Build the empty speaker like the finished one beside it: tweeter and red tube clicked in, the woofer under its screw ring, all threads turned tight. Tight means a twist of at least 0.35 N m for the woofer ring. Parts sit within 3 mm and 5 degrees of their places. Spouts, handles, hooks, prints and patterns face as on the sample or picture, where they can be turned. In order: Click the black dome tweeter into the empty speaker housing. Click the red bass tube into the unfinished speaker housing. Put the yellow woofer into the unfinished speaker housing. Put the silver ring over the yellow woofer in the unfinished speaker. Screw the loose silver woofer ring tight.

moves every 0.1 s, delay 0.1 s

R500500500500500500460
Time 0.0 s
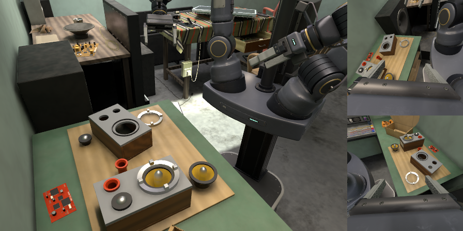C536 R487586493506563422401493487110e545507515 L563573413432564536567534566110e675522420

R495501494500502500460
R486504484500504500460
R476508473500507499500
R468510466501510499468
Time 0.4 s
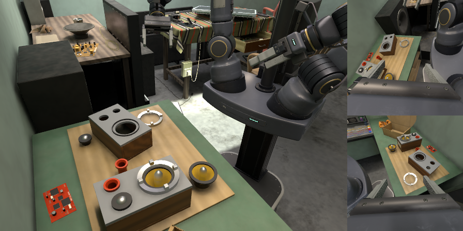C536 R482587488503563422401493491091e544507516 L563573413432564536567534566110e674522420

R465511461501511499500
R463511459501512499500
R463511459500512500500
R462511459500512500500
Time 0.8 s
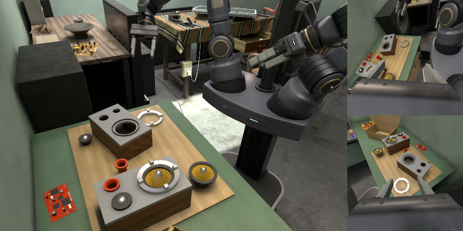C536 R467592471492564424400495507067e536509519 L563573413432564536567534566110e674522420

R463511460501512499500
R463511460501512499500
R463511461501512500500
R464513462502511499500
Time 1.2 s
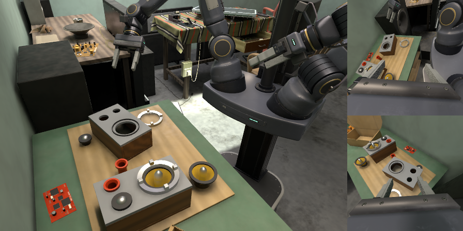C536 R450598454480565427403497523067e523514521 L563573413432564536567534566110e674522420

R464516461503511498500
R465519462505511498500
R467523464507510497500
R469527466509509495500
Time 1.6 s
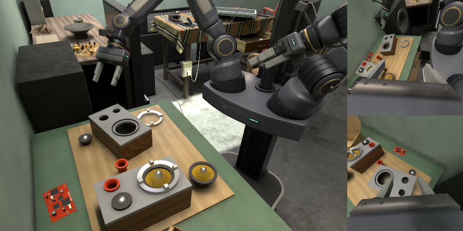C536 R435606438472570434407499538067e507521515 L563573413432564536567534566110e675522420

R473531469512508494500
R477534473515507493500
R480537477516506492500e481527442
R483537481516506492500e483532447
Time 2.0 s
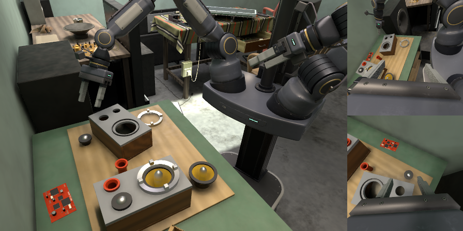C536 R423620425475584452412501548067e495529492 L563573412432564536567534566110e675522420

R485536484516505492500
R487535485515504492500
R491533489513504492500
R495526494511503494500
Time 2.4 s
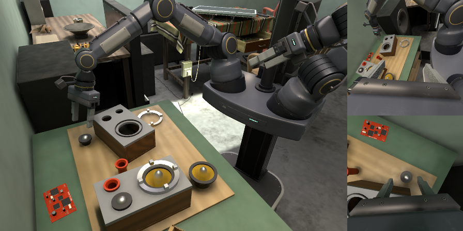C536 R416636417484595474416501554067e487545471 L563573412432564536567534566110e675522420

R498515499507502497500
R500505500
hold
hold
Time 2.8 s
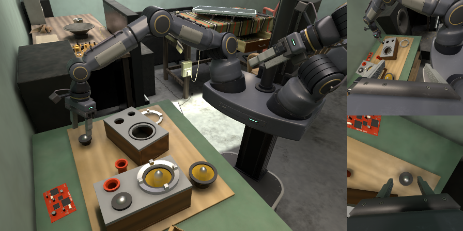C536 R415642416488598483417500556067e485556463 L563573412432564536567534566110e675522420

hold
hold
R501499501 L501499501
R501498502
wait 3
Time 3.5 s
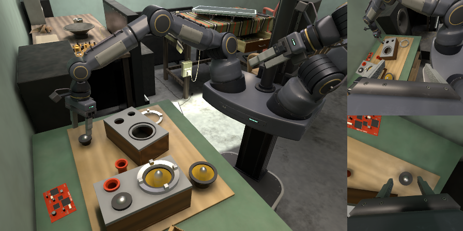C536 R415642417488598482417500556067e485555463 L563573413432564536567534566110e675522420

R500508501
R500516501
R500519501
R501516500
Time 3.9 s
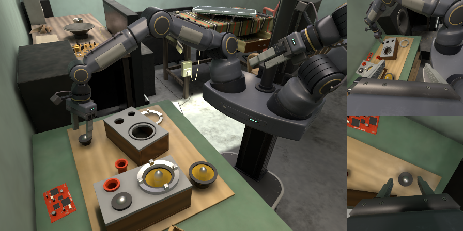C536 R415645417488598483417500556067e484557463 L563573412432564536567534566110e675522420

R501513500
R501511501
R501506501
hold
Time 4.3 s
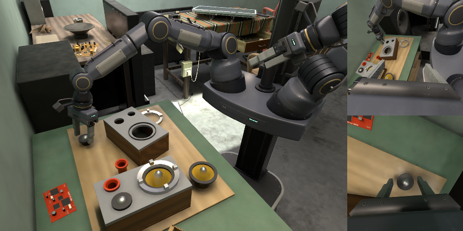C536 R415652417488598483417500556067e483560462 L563573412432564536567534566110e675522420

hold
R500499500500500500460
R500499500500500500460
R501499501500500500460
R501499501500500500460
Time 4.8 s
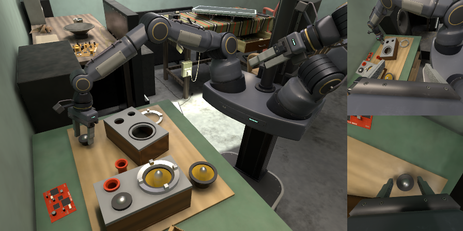C536 R415652417488598483417500556064e483561462 L563573412432564536567534566110e675522420

R501499501500500500460
R501499501500500500490
R501497501500500500490
R500487500500499500490
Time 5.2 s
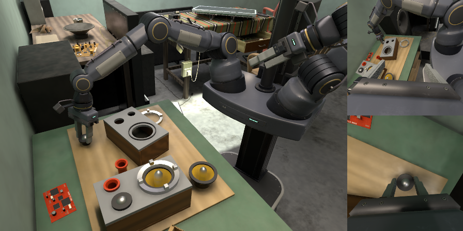C536 R415652417488598483417500556047e483561462 L563573412432564536567534566110e675522420

R501475500500498500500
R503462501499497500500
R508455502500496500500
R521458504500495500500
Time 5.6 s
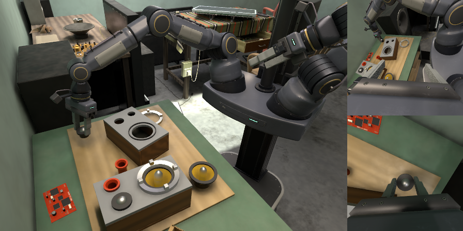C536 R416640417489598482415500553047e485555464 L563573412432564536567534566110e675522420

R534466507500495500500
R542475510500495500500
R547481510500495500500
R548487510500495500500
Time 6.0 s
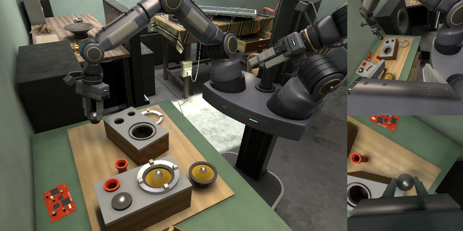C536 R431627420490598481412500547047e494538469 L563573413432564536567534566110e675522420

R545492510501496499500
R535501508501496499500
R521508505
R509507503500498500500
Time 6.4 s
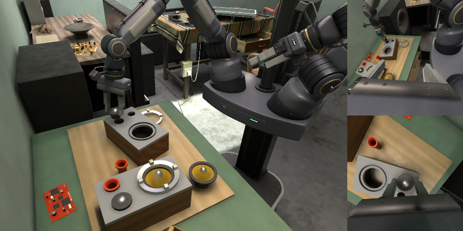C536 R447626423491598481409500541047e504526475 L563573413432564536567534566110e675522420

hold
R501499501
hold
hold
hold
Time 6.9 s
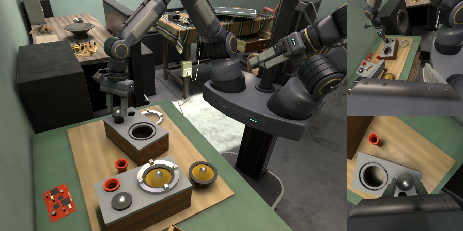C536 R449627423491598481408500540047e504526475 L563573412432564536567534566110e675522420

R500505501
R500510501
R500511501
R500509501
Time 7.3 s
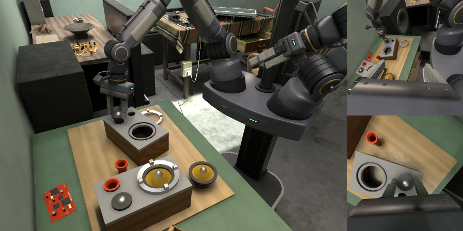C536 R448630423491598481408500540047e503527474 L563573412432564536567534566110e675522420

R501510501
R501512501e493506499
R500512501
R500509500
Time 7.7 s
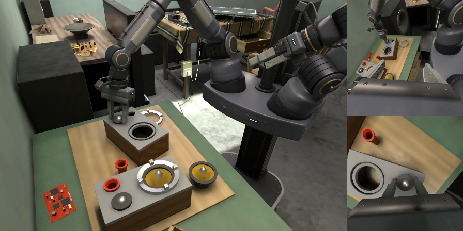C536 R448635423491598481408500540047e501529474 L563573412432564536567534566110e675522420

R501510500
R501514500
R501518501
R501522501
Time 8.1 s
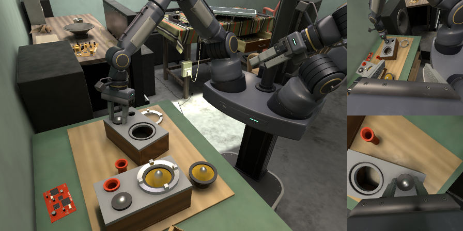C536 R448635423491598480408500540047e500529473 L563573413432564536567534566110e674522420

hold
R498501500500500500500
hold
hold
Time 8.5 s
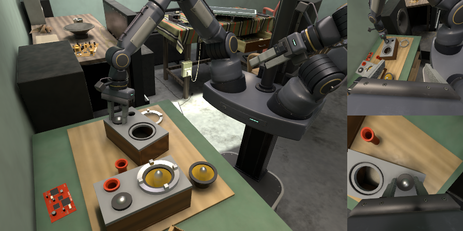C536 R448635423491598480408500540047e500529473 L563574412432564536567534566110e675522420

L501499501
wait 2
R500500500
R501499501
R501501501
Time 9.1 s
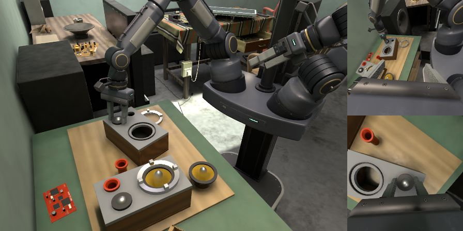C536 R448635423491598480408500540047e500529473 L563573412432564536567534566110e675522420

R500504501
R500508501
R500511501
R500514501
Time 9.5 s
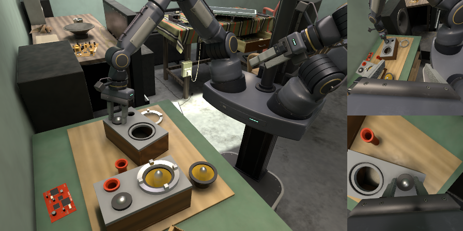C536 R448635423491597480408500540047e500529473 L563573413432564536567534566110e674522420

R500517501
R500518501
hold
hold
R501508501
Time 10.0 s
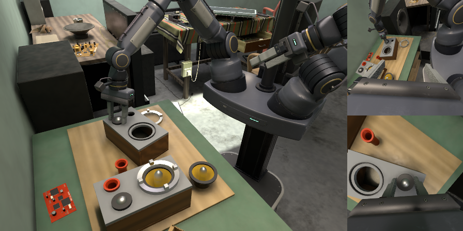C536 R448635423491597479408500540047e500530473 L564573413432564536567535566110e674522420

R501500501
R501497501
R500496501
R500495501
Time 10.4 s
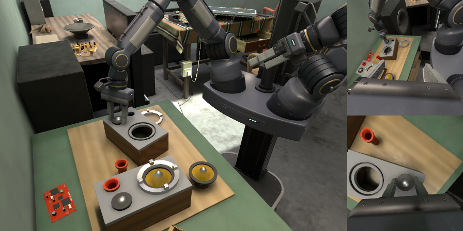C536 R448635423491598480408500540047e501529473 L563574412432564536567534566110e674522420

hold
hold
hold
R501493500
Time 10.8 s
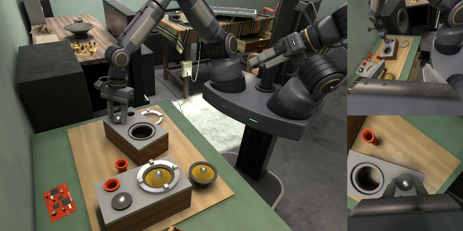C536 R448634423491598480408500540047e501529474 L563573412432564536567534566110e675522420

R501487500
R501484501
R501486501
R501492501
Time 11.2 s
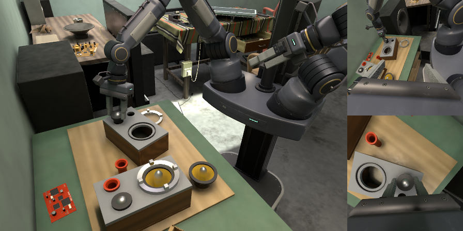C536 R448629423491597480408500540047e503527475 L563573412432564536567534566110e675522420

hold
hold
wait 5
R501505500
R501509500500501499500
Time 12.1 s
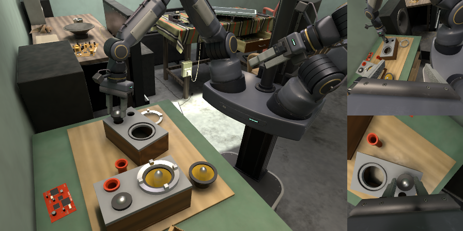C536 R448628423491597480408500540047e503526475 L563573412432564536567534566110e675522420

R500511501
R500511501500500500500
R501512501
R501512500
